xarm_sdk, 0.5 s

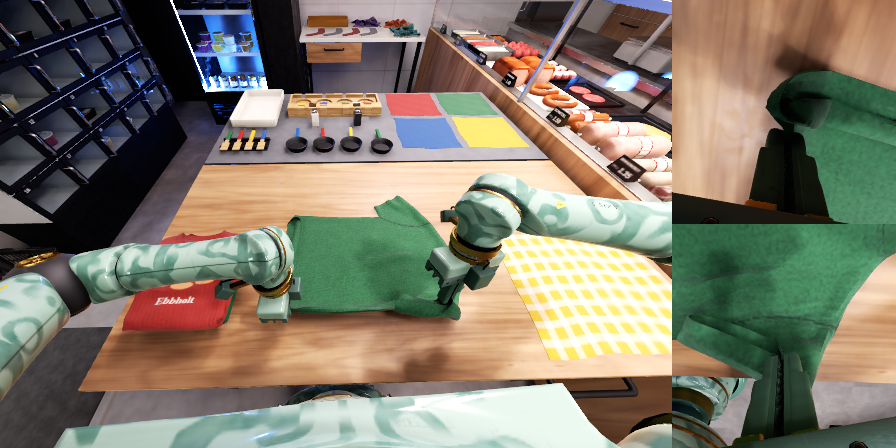R 296 -234 918, -24 2 -97, 20 -98 -7, 3. L 314 92 848, -8 0 -100, 100 -6 -8, 3. Base. Head -4 52. Camera 148 -5 1351, 62 -4 -78, -7 -100 0
right.set_servo_cartesian([295.9, -234.4, 918.5, -175.7, 13.3, 12.7])
right.set_gripper_position(19)
left.set_servo_cartesian([314.1, 92.4, 848.4, -175.4, 0.5, 86.6])
left.set_gripper_position(26)
base.move(0.0, 0.0, 0.0)
head.move(-4.1, 51.6)

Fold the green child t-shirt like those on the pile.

right.set_servo_cartesian([334.6, -236.7, 950.8, -175.5, 15.7, 10.8])
right.set_gripper_position(0)
left.set_servo_cartesian([333.5, 91.6, 853.0, -169.3, 0.5, 86.6])
left.set_gripper_position(0)
base.move(0.2, 0.0, 0.0)
